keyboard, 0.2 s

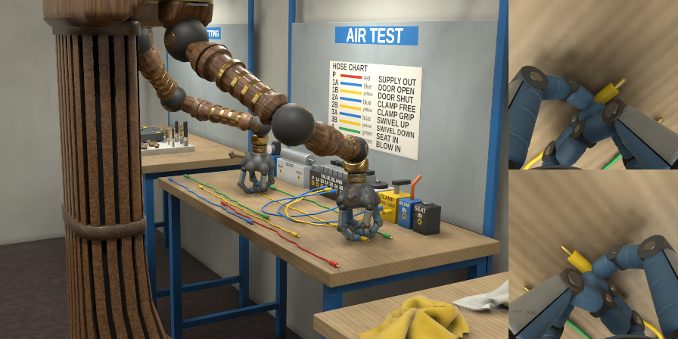R 328 632 1993, 8 98 -16, -43 17 89, 0, tips 0 35 115, 12 0 157, 1 -6 140, -11 0 157. L 5 633 2612, -7 99 15, -45 -17 88, 0, tips 0 -35 115, 12 -1 157, 0 6 140, -12 -1 157. Base. Camera 628, 0 20 98, 100 0 0

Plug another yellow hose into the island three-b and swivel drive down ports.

R> index -1 0 -1 ring 1 0 -1 L> r4
